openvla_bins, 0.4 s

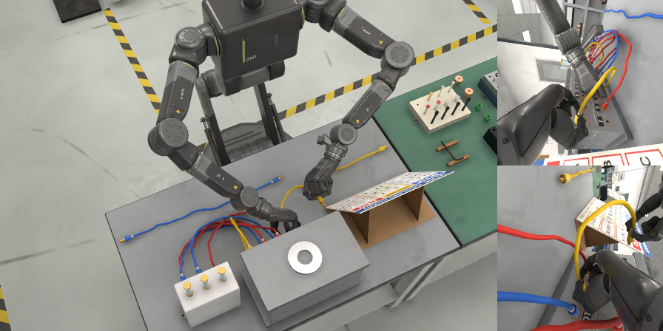R 136 237 1796, 30 90 30, 91 -37 20, 0, tips 18 37 106, 19 54 108, 7 44 64, -10 41 57, -22 41 52. L 224 111 1753, 13 96 24, 88 -23 42, 4, tips 18 -33 107, 18 -60 107, 6 -46 63, -10 -43 56, -22 -42 51. Base. Camera 1745, -1 -49 -87

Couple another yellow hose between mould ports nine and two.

125 115 119 129 131 126 39 128 119 131 127 139 130 128 128 131 128 128 133 128 127 132 128 128 128 128 128 128 0 128 128 128 128 128 128 128 128 128 128 128 128 128 128 128 128 128 128
